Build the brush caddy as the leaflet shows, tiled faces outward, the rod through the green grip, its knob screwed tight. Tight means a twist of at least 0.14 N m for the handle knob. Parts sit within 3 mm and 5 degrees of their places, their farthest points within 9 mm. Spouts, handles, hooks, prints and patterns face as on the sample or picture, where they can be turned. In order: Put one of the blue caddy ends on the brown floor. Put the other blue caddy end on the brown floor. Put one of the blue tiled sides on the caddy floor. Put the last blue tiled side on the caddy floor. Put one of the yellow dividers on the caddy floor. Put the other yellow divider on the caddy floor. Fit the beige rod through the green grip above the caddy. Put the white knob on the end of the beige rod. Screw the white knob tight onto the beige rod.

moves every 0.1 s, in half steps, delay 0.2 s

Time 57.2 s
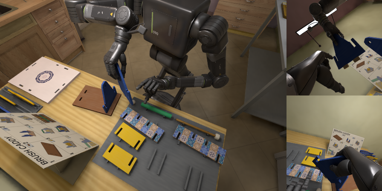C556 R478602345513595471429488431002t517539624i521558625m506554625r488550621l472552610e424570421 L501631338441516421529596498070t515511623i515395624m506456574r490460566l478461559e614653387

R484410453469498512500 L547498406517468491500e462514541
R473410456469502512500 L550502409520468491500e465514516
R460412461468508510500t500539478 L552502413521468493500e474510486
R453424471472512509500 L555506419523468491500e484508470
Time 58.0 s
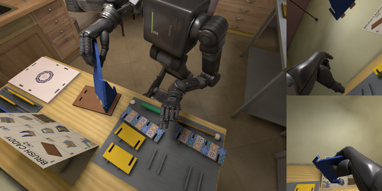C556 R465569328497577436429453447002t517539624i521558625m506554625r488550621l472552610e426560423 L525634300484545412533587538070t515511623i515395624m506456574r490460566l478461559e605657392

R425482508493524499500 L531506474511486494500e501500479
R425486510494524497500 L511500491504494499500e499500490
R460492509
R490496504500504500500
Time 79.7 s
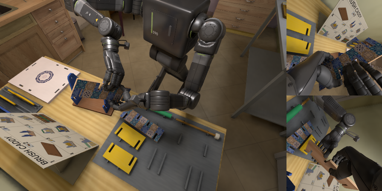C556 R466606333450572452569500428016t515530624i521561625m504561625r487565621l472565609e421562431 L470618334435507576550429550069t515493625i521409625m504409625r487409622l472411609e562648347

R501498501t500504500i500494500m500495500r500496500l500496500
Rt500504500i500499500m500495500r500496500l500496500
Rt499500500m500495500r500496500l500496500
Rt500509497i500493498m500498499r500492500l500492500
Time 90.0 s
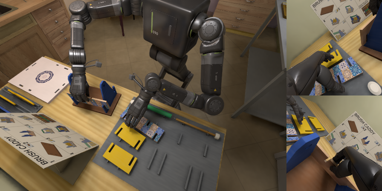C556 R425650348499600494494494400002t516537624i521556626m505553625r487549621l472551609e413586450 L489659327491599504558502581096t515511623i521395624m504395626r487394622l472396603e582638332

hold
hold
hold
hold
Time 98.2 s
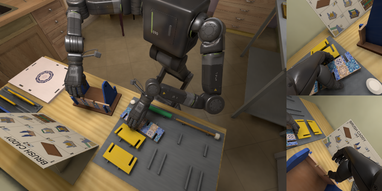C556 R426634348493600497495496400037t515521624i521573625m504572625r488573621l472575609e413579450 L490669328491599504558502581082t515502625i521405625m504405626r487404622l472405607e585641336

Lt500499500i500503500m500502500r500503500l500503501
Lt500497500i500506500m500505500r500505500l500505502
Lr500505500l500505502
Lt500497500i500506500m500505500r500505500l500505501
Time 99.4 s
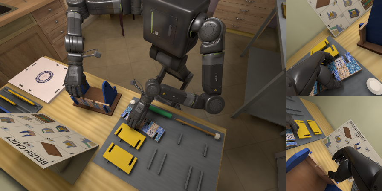C556 R426634348493600497495496400037t515521624i521573625m504572625r488573621l472575609e413579450 L490670328491599504558502581069t516496625i521413625m504412625r487412622l473415609e586641336

Lt501453490
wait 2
R514490500501494507500 L501474501
R527482498503486511500 L501446501
R538474498504478518500 L501418499500500497500
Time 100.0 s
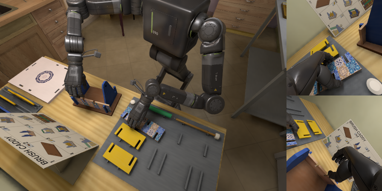C556 R426634348493600497495496400037t515521624i521573625m504572625r488573621l472575609e413579450 L490670328491599504558502581069t516496625i520413625m503412625r487412622l473417609e585641336

R545470500504474521500 L501402496500502494500e459470465
R549468498504472524500 L499390493500502492500e446458458
R549468498504470524500 L499392490501502487500t500453490i500528496m501514498
R549468498504470524500 L497392486501504484500e436436454
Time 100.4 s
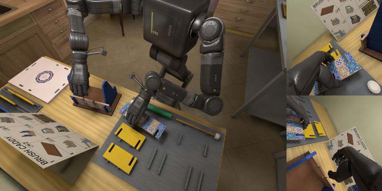C556 R432629347481598497510499400037t515521624i521573625m504572625r488573621l472575609e414575447 L490654327492600504559501581069t516496625i520413625m503412625r487412622l473417609e580637331

R549468498504470524500 L494392483501506482500e444406440
R549470498506472523500 L494394480501506479500e453382437
R548472500506472523500 L496396476503506477500e460372447
R548472500503472523500 L494402472503506475500e460370461
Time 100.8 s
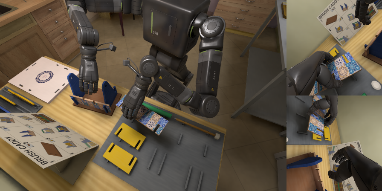C556 R442623346465593494531506405037t515521624i521573625m504572625r488573621l472575609e416570441 L489632324503600505560494579069t515496625i521413625m504412625r487412622l473417609e567623321

R549472498503470523500 L491412469503506469500e466370472
R548474500506470523500 L490444470503508469500e472396486
R547476501506472523500 L493476473501506473500e479432496
R548478500504472524500 L496498479501504479500e483462500
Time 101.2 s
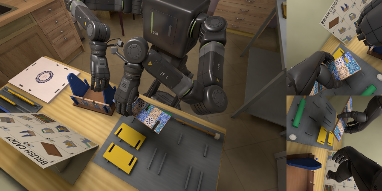C556 R452617346451586488549516414037t515521624i521573625m504572625r488573621l472575609e419563435 L489612318523597507561480577069t515496625i521413625m504412625r487412622l473417609e559595311

R548478500504472524500 L496504484501504484500e487478502
R548478500504472524500 L499504493
R548478500504472521500
R548480500504472521500
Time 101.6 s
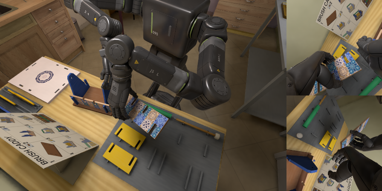C556 R461612345440577480562529427037t515521624i521573625m504572625r488573621l472575609e423557429 L488610312540591508559468574069t515496625i521413625m504412625r487412622l473417609e555585311

R547482501504472524500e528470472
R547482501504470524500e532466473
R545482500504470524500
R545484500504470524500 L500498503499500499500
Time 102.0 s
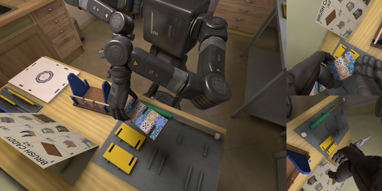C556 R471607344433567468569543442037t515521624i521573625m504572625r488573621l472575609e429551422 L488610312540591507560468574069t515496625i521413625m504412625r487412622l473417609e555584311

R547482501504472524500
R545484502504472521500
R545486502504472521500
R544488501504472524500
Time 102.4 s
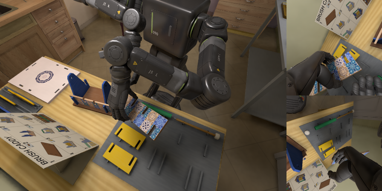C556 R480604343430556456571557459037t515521624i521573625m504572625r488573621l472575609e436545417 L488610312541591507559468574069t515496625i521413625m504412625r487412622l473417609e555584311

R544488501504470524500
R544488501504470524500
R542490503506472523500
R541492501504472521500
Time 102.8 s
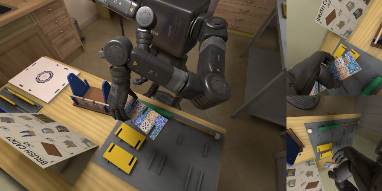C556 R490601342432546442567570476037t515521624i521573625m504572625r488573621l472575609e443541412 L488610312541591507559468574069t515496625i521413625m504412625r487412622l473417609e555584311

R541492501503470523500
R542494500504470524500
R542494500504472524500e525512472
R538496495504472524500e515536465
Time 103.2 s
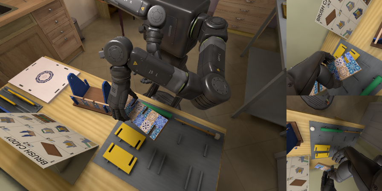C556 R500599341439537430557582493037t515521624i521573625m504572625r488573621l472575609e451538408 L488610312541591507559468574069t515496625i521413625m504412625r487412622l473417609e555584311

R532500487504472521500e515534467
R521506467504474521500e515528473
R505510446503476520500e508542472
R485518435502484513500e493564473
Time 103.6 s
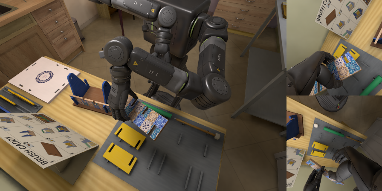C556 R508599339450530419542590507037t515521624i521573625m504572625r488573621l472575609e456542402 L488610312541591507559468574069t515496625i521413625m504412625r487412622l473417609e555584311

R470518431e483566480
R468518444
R477512461
R490504482 L501496504
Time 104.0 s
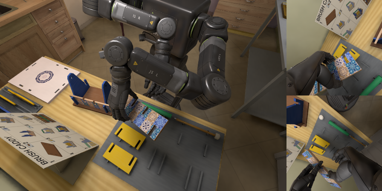C556 R507602325457527414532594513037t515521624i521573625m504572625r488573621l472575609e455554396 L488610312541591507559468574069t515496625i521413625m504412625r487412622l473417609e555584311

hold
hold
R499498504
hold
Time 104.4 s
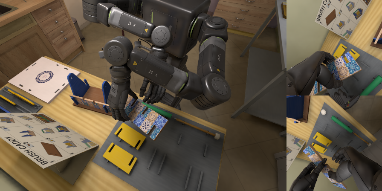C556 R504604319457526414532594513037t515521624i521573625m504572625r488573621l472575609e455556395 L488610312541591507559468574069t515496625i521413625m504412625r487412622l473417609e555584311

hold
R499498504 L497498503
R497496506 L497498506
hold
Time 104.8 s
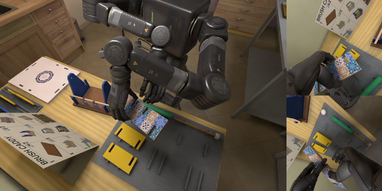C556 R503604319457526414533594512037t515521624i521573625m504572625r488573621l472575609e455556395 L488610312541591507559468574069t515496625i521413625m504412625r487412622l473417609e555584311

L499498504
R500498503
hold
R497500494t500505500i500497500m500495500r500496500l500495500e503512494
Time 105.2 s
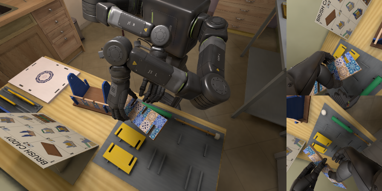C556 R503604319457526414533594512037t515521624i521573625m504572625r488573621l472575609e454556396 L487610312541591507559468574069t515496625i521413625m504412625r487412622l473417609e554584311

R490502479501502501500e503530489
R484504468501502504500t500505500i500497500m500495500r500496500l501495500e504536487
R481506465t500504500i500497500m500495500r500496500l501495500e507522490
R483508469t500503500i500497500m500495500r500496500l500495500
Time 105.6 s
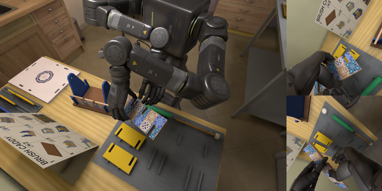C556 R502604316456527414532594513029t515525624i521570625m504568625r488569621l472571609e454559395 L487610312541591507559468574069t515496625i521413625m504412625r487412622l473417609e554584311

R486504477t500503500i500497500m500495500r500496500l500495500
R491502486t500504500i500497500m500495500r500496500l500495500
R496500496i500497500m500495500r500496500l500495500
Rt500504500i500497500m500495500r500496500l500495500
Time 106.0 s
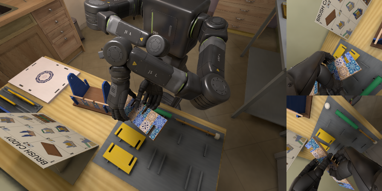C556 R498606309455526415531594513021t515529624i521567625m504562625r488565621l472565609e456563393 L487610312541591507559468574069t515496625i521413625m504412625r487412622l473417609e554584311

Rt500504500i500497500m500495500r500496500l500495500
Rt500504500i500497500m500495500r500496500l500495500
Rt500504500i500497500m500495499r500496500l500495500
Rt499500500i500497500m500495499r500496500l500495500
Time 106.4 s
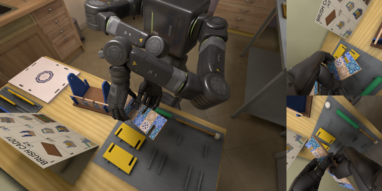C556 R498606309455526414531594513011t515533624i521563625m504556626r488560621l472558609e456563393 L487610312541591507559468574069t515496625i521413625m504412625r487412622l473417609e554584311

Ri500496501m500500499r500496500
Rt500499500r500496500
Ri500495500r500496500
Ri500493500
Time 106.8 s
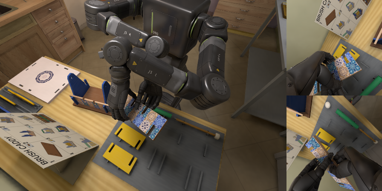C556 R498606309455526414531594513008t515533625i521559626m504554625r488555621l472553609e456563393 L487610312541591507559468574069t515496625i521413625m504412625r487412622l473417609e554584311

Rt500502499i500496499r500498500
Rt501518494i499491496m500496499r500498500l500499500
R500496503t504534485i498484491m500492496
Rt506542476i498476487m501489494
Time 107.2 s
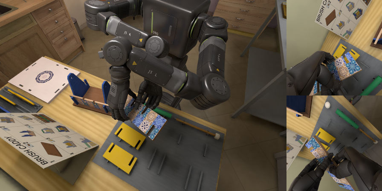C556 R498606309455526414531594513007t515533624i522556626m504554625r488551621l472553609e456563393 L487610312541591507559468574069t515496625i521413625m504412625r488412622l473417609e554584311

Rt505540478r501494497
Ri499475488m501488494r501493497
R503498506
Rt504536481i499477489m500490494r501495498
Rt505539478i498475488m501489494r501494497
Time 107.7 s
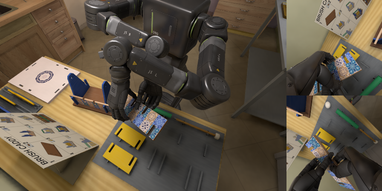C556 R498606309455526414531594513002t516537624i521556625m504553625r488550621l472552609e456563393 L487610312541591507559468574069t515496625i521413625m504412625r488412622l473417609e554584311

R503496503m502489494
hold
Lt500464495i500521498m500511499r500505500
Lt500488500i500507500m500504500r500502500
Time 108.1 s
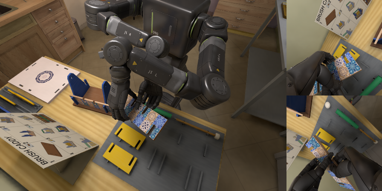C556 R498606309455526415531594513002t516537624i521556626m504553624r488550621l472552609e456563393 L488610312541591507559468574069t515496625i521413625m504412625r487412622l473417609e554584311

L499498504t500501500i500499500m500499500r500499500l500499500e504492499
Lt500501500r500498500l500498500e504490499
Lt500501500i500498500m500498500r500497500l500497500
Rt503539478 Li500497500m500497500r500497500l500497500
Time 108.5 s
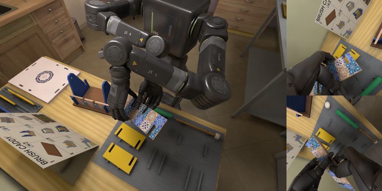C556 R498606309455526415531594513002t517537624i521556626m505553625r488549621l472552609e456563393 L487610312540591507559468574073t515499625i521412625m504411625r487411622l473416609e555584311

R499498504 L500498503t501504500i500492500m500494500r500494500l500494499
Lt501509499i500488500m500489500r500490500l500486495
Lt500511499i500490500m500487500r500490500l500487495
Li500494500r500491500l500491496
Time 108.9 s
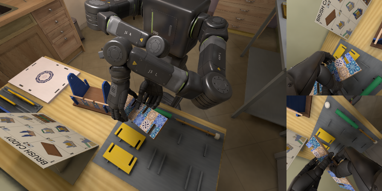C556 R499606309455526414531594513002t517537624i521556626m505553625r488549621l472552609e456563393 L487610312541591507559468574081t515502624i521405625m504406625r487406622l472409609e555583311

Li500496499l499495497
hold
hold
hold
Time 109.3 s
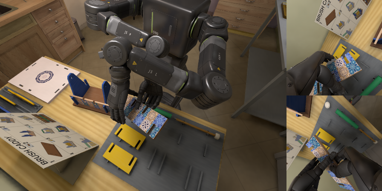C556 R498606309455526414531594513002t517537624i521556626m505553625r488549621l472552609e456563393 L487610312541591507559468574096t515511623i521397625m504395625r487395622l472398603e555583311

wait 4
Rt502539478i498475487 L497492503e501484499
L490474501e497460500
L483454500e487446504
Re500500500 L475444500e483438509
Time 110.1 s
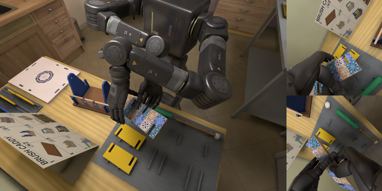C556 R498606309455526414531594513002t517537624i521556626m505553625r488549621l472552609e456563393 L487610312541591507559468574096t515512623i521397625m504395625r487395622l472397602e555582311

L472442497e485430513
L477450497e490438513
R500498506 L484466499e492456511
R500496517499508496500 L493480501499500501500
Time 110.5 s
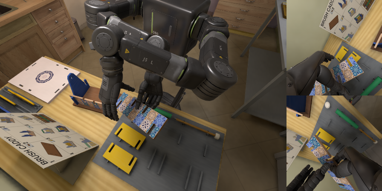C556 R498606309455526414531594513002t516537624i521556626m505553625r488549621l472552609e456563393 L482600311541591507559468574096t515512623i521397625m504395625r487395622l472397602e552568313

R497494531497516489500 L497492500
R493492547494522483500t501538479m500488493 L494500492500498503500e503496500
R489490557494528480500 L487502479500498506500e503496500
R488490561493530479500 L479502462500496508500
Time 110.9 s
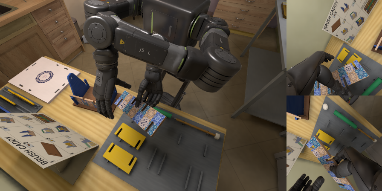C556 R498606312452527417535593510002t516537624i521556626m505553625r488549621l472552609e455563393 L480595310540591507559469574096t515512623i521397625m504395625r487395622l472397602e551563314

R488492558493530479500 L474508449500496511500
R488490558493532479500 L471520432499494516500
R486490557493532479500 L471532421499492518500
R485492555493530479500 L477546418499490521500
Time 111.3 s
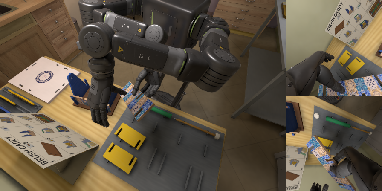C556 R495605324440532427550587497002t516537624i521556626m506553624r488549621l472552609e449563397 L476597302535593508559472575096t515512623i521397625m504395625r487395622l472397602e550563314

R483492554493530479500 L484556422499490524500
R483494554493532479500 L494568429497490525500
R482494552493532479500 L504574439497490528500
R479496550494530477500 L514584452497490528500
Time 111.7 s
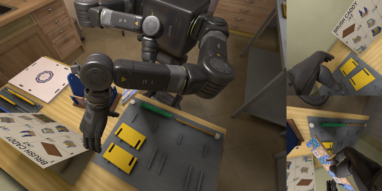C556 R491604336430539440560577480002t516537624i521556626m506553624r488549621l472552609e443564401 L471606285520597510558480579096t515512623i521397625m504395625r487395622l472397602e551570313

R476496547494530477500 L522588463499490527500
R473496547493530479500 L532590479499490524500
R473496541493528482500 L537582491499490521500e568548494
R485498527496518487500 L525550500499494513500
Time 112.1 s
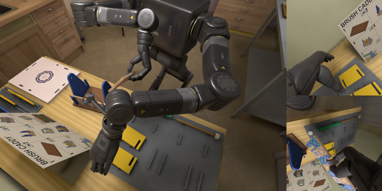C556 R487603347425549454566565462002t516537624i521556626m506553624r488549621l472552609e437567406 L472625273500600509555492583096t515512623i521397625m504395625r487395622l472397602e562583309

R494498511 L509514503
R499498504500502500500
Rm499487492r501494497
hold
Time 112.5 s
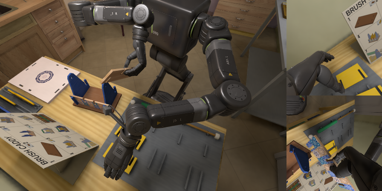C556 R483603353425554463566557451002t516537624i521556626m506553624r488549621l472552609e433568410 L477636272490599508552498586096t515512623i521397625m504395625r487395622l472397602e572590309

Rm500488493
R500498503m503491495
hold
R499498501 L503496503
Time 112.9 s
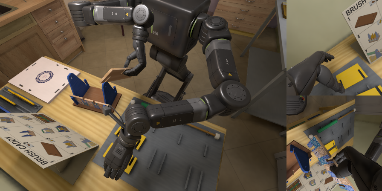C556 R483604352424554463565558451002t516537624i520556626m502552624r488548621l472552609e433568409 L477636272490599508551498586096t515512623i521397625m504395625r487395622l472397602e571590309

Rt501538479m500489493
hold
hold
R486500520497512492500m503492496 L514538503500498506500
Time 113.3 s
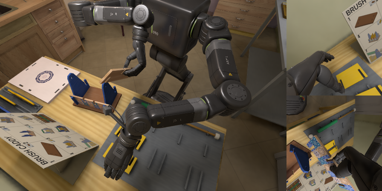C556 R483604352424554463565558451002t516537624i520556626m504552624r488549621l472552609e433568410 L477636272490599508551498586096t515512623i521397625m504395625r487395622l472397602e572590309

R473500536493524482500 L528576505500496511500
R468500541491530477500 L528588505500496511500
R469500540493532479500t500538479m502490494 L516576504499496507500
R465502538493532479500 L506562503
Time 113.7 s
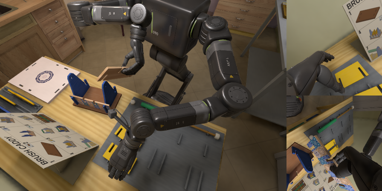C556 R480604356425558468564552444002t516537624i520556626m503552624r488549621l472552609e430570413 L480644272486599508550500586096t515512623i521397625m504395625r487395622l472397602e576594309

R463502537493530479500 L501544501
R462502536493530479500e469516548 L500520503
R461504534494532477500e472514551 Le500498500
R461504531493530479500
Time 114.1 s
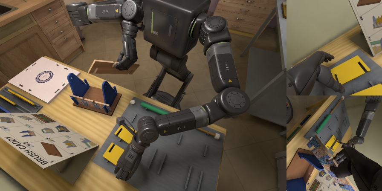C556 R473605364430569481557539428002t515537624i520556626m503552624r488549621l472552609e424574421 L482658272483598508549502587096t515512623i521397625m504395625r487395622l472397602e578601311

R459504530493530479500
R456508530493530479500
R455508529493530479500
R454510527493530479500
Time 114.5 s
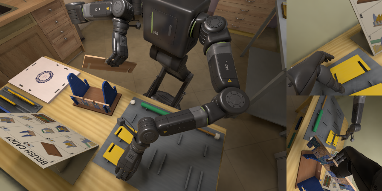C556 R465607371439579493544526414002t515537624i520556626m503552624r488549621l472552609e418578433 L482659272483598508549502587096t515512623i521397625m504395625r487395622l472397602e578601311

R454510524493530479500
R451510522493530479500
R449512520493530479500
R446514520493532479500
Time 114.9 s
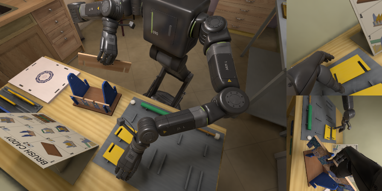C556 R455610376452588501527516405002t515537624i520556626m503552624r488549621l472552609e414584447 L482659272483598508549502587096t515512623i521397625m504395625r487395622l472397602e578601311

R446518517493530479500
R445530513493530479500
R446546509494528480500
R458564497497520486500
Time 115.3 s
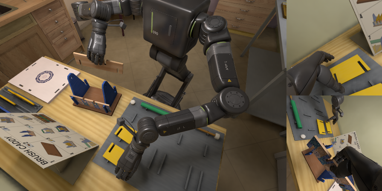C556 R445614380468595505507508401002t515537624i520556626m503552624r488549621l472552609e412588461 L482659272483598508549502587096t515512623i521397625m504395625r487395622l472397602e578601311

R473574487497512492500
R489566486
R497548489t499537480
R500524494
